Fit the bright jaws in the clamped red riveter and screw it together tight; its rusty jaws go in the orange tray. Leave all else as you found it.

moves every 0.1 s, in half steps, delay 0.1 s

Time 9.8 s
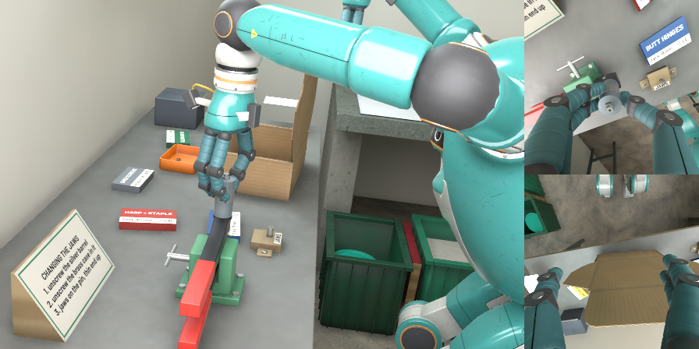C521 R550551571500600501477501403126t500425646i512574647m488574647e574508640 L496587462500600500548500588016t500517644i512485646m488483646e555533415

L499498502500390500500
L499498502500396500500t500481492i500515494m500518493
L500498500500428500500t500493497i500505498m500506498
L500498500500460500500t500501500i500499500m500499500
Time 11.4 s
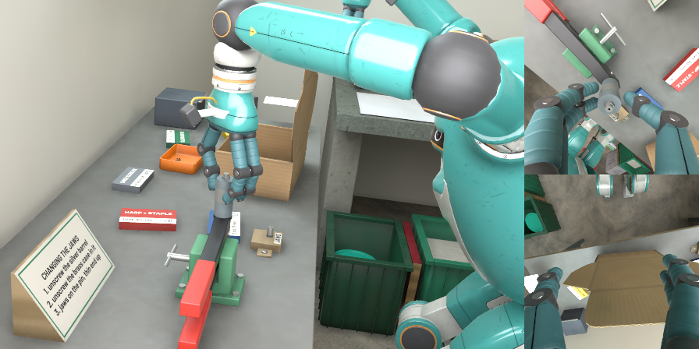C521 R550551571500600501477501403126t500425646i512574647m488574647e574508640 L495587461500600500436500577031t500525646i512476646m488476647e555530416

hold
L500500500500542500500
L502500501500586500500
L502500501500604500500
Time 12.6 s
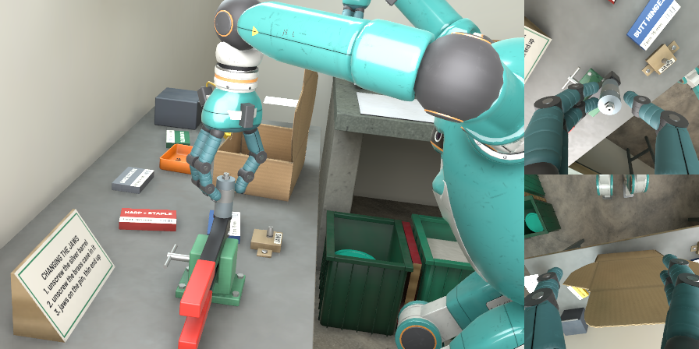C521 R550551571500600501477501403126t500425646i512574647m488574647e574508640 L496586461500600500588500548031t500525646i512476646m488476647e556530416

L501500498500606500500
L499500497500606500500
L499500497500606500500
L501500498498606499500
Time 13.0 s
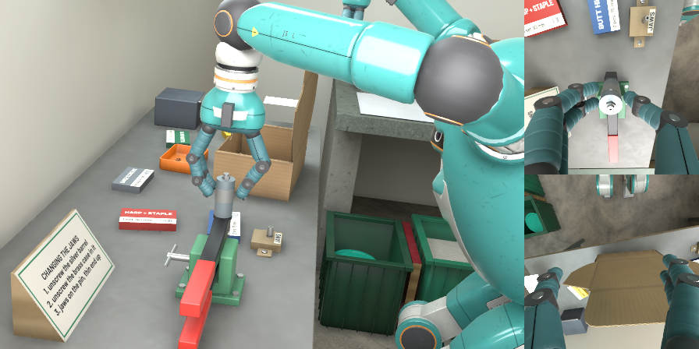C521 R550551571499600501477501403126t500425646i512574647m488574647e574508640 L496586461500600500596500472031t500525646i512476646m488476647e556531415

L501500498499606502500e502494501
L498500499500606500500
L498498499500608500500
L498500499500608500500
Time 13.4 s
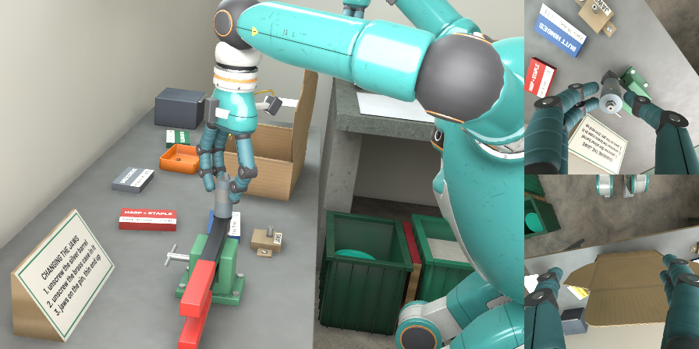C521 R550551571499600501477501403126t500425646i512574647m488574647e574508640 L496586461500600500548500412031t500525646i512476646m488476647e556530415

L498500499499606502500
L498500499499606502500
L498500499498606499500t500495500i500504500m500504500
L498500499498606499500m500505500
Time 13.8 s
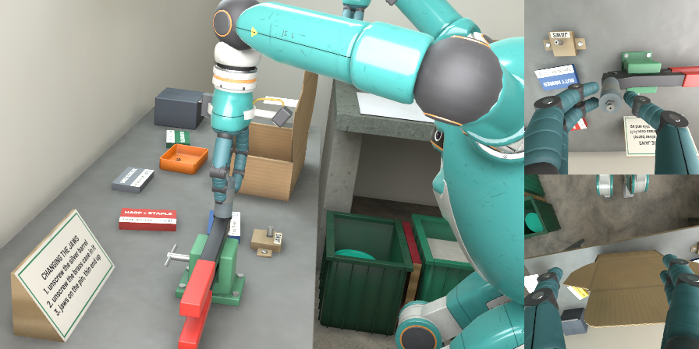C521 R550551571500600501477501403126t500425646i512574647m488574647e574508640 L495586461500600500472500404031t500525646i512476646m488476647e555531415

L499500502500598500500t500495500i500504500m500505500
L499498502500562500500t500495500i500504500m500505500
L500500500500522500500t500495500i500504500m500505500
Lt500500499i500504500m500501500
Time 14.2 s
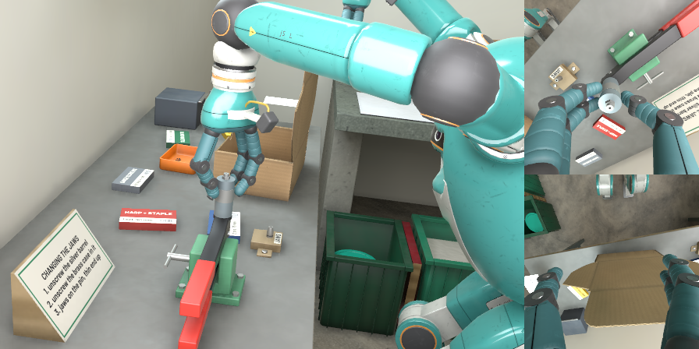C521 R550551571500600501477501403126t500425646i512574647m488574647e574508640 L495586461500600500425500434021t500519646i512480646m488481647e555531415

L500500500500490500500t500496498i500502499m500503499
L500500500500452500500t500489496i500507498m500508497e504492501
L500500500500410500500t500482493i500511496m500513495
L502498501500390500500t500485495i500509497m500511496
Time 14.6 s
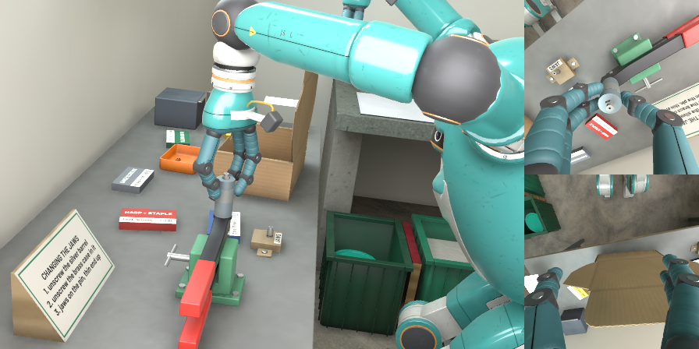C521 R550551571500600501477501403126t500425646i512574647m488574647e574508640 L495586461500600500443500418019t500518645i512482646m488483646e555531416

L502500501500386500500t500485494i500510496
L502500501500386500500t500484493i500511496m500511496
L504498501502388501500t500482492i500513495m500513495
L501498503502388501500t500481491
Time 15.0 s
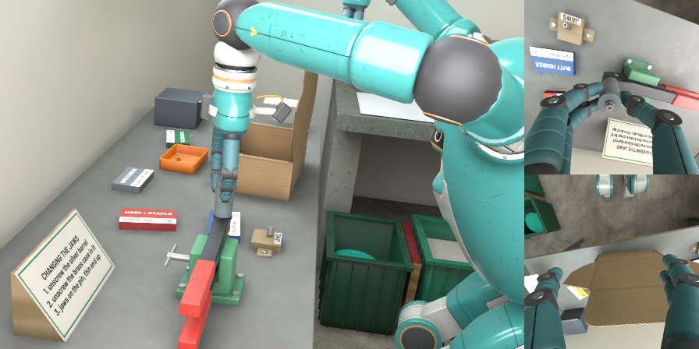C521 R550551571499600501477501403126t500425646i512574647m488574647e574508640 L496586460500600500522500402017t500517645i512482646m488484646e555531415

L501498503500386500500t500481492
L501498504501386498500e501490503
L501498504502386501500
L501498504502386501500
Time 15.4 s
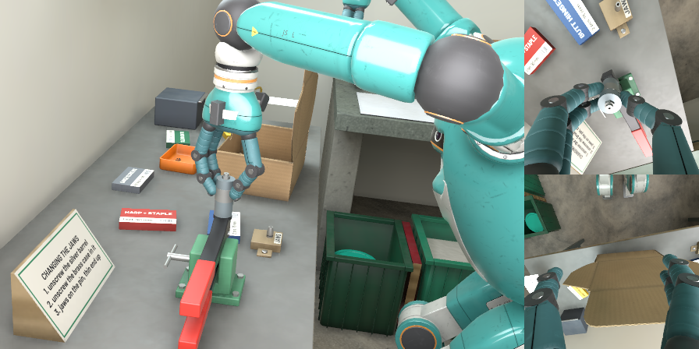C521 R550551571499600501477501403126t500425646i512574647m488574647e574508640 L496586461501600500587500450017t500517645i512482646m488484646e556530415

L499498504500386500500
L499498504500386500500
L499498504500388500500
L497498503502386501500
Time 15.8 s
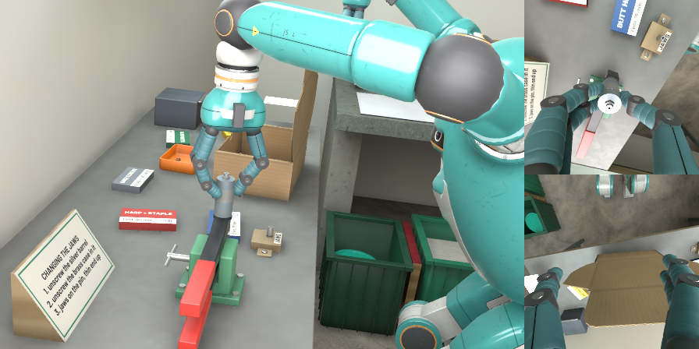C521 R550551571500600501477501403126t500425646i512574647m488574647e574508640 L496586461500600500595500531017t500517645i512482646m488484646e556530415

L497498503502386501500
L497498503500386500500
L495498503500386500500e499492504
L496498501500386500500
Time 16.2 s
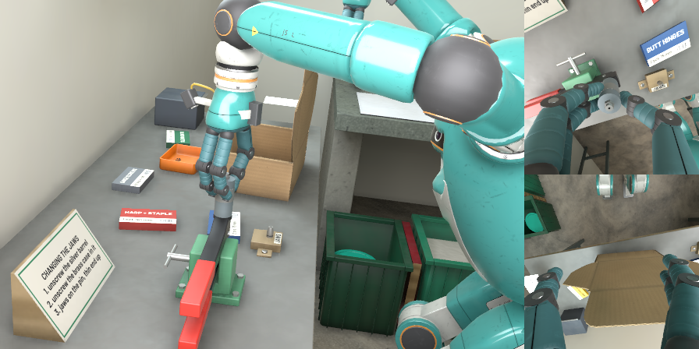C521 R550551571500600501477501403126t500425646i512574647m488574647e574508640 L496586461500600500541500591017t500517645i512482646m488483646e555531415

L496498501500386500500
L496498501500388500500
L496498499500394500500t500486494i500510496m500511496
L498498499500430500500t500495498i500504499m500504499
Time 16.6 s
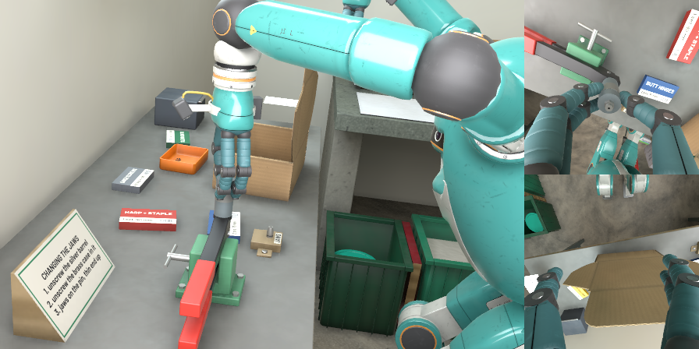C521 R550551571500600501477501403126t500425646i512574647m488574647e574508640 L495586462500600500461500592017t500517645i512482646m488483646e555530416

L498498499500472500500t500501500i500499500m500499500
Lt500502500i500498500m500498500
Lt500503500i500497500m500497500
L500500500t500504500i500496500m500496500
Lt500506500i500495500m500495500
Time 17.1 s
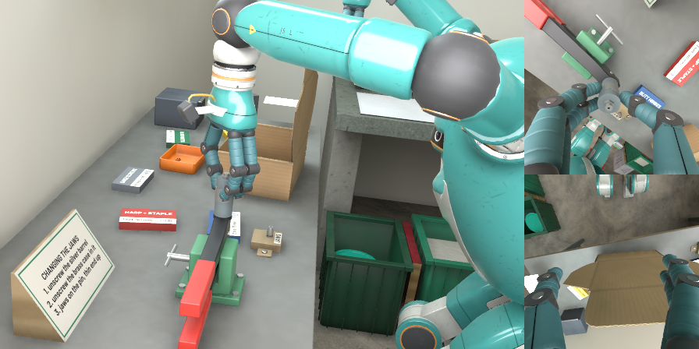C521 R550551571499600501477501403126t500425646i512574647m488574647e574508640 L495586462500600500442500581022t500519645i512479646m488480647e555530416

Li500497500
L500500500500512500500t500503500i500499500m500498500
L500500500500550500500
L502500501500586500500
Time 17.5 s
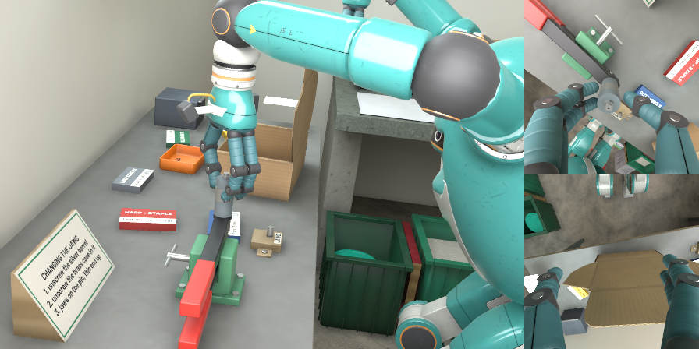C521 R550551571500600501477501403126t500425646i512574647m488574647e574508640 L495586462500600500445500583032t500525645i512476646m488476647e555530416

L503500499499602502500e504496499
L503500499499604502500
L502500501500604500500
L502502501500604500500
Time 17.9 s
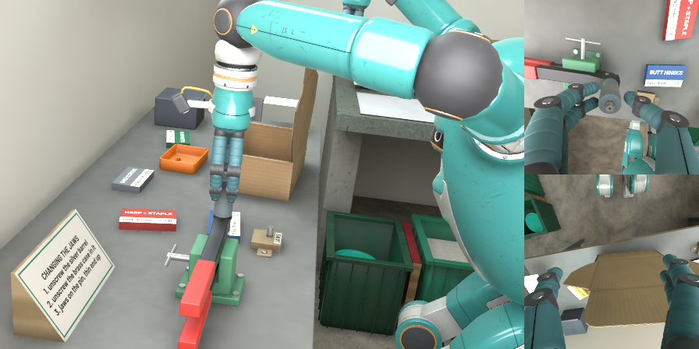C521 R550551571500600501477501403126t500425646i512574647m488574647e574508640 L495586461499600500510500599032t500525645i512476646m488476647e555530416

L500500500500606500500
L503500499500606500500
L503500499500604500500
L501500498500604500500
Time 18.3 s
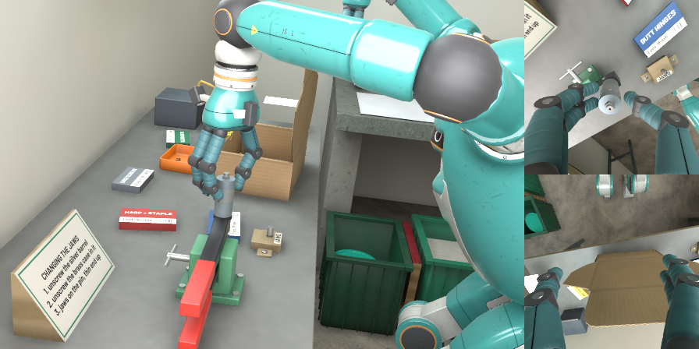C521 R550551571500600501477501403126t500425646i512574647m488574647e574508640 L496586461500600500577500564032t500525645i512476646m488476647e555530416

L501500498500604500500e502496501
L501500498499604502500
L501498498499606502500
L499500497498604499500
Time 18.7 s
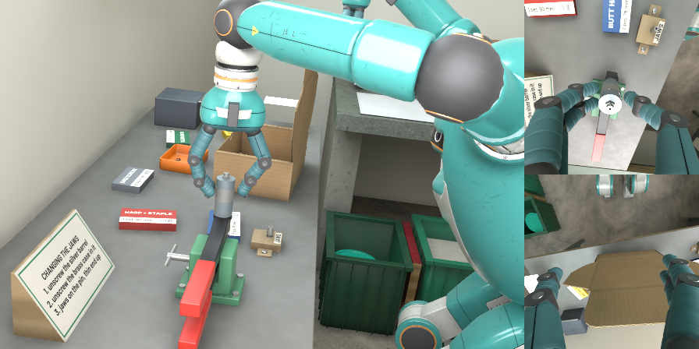C521 R550551571500600501477501403126t500425646i512574647m488574647e574508640 L496586461500600500600500493032t500525645i512476646m488476647e556530415

L499500497498604499500
L498502499500604500500
L498500499500606500500
L498500499500606500500
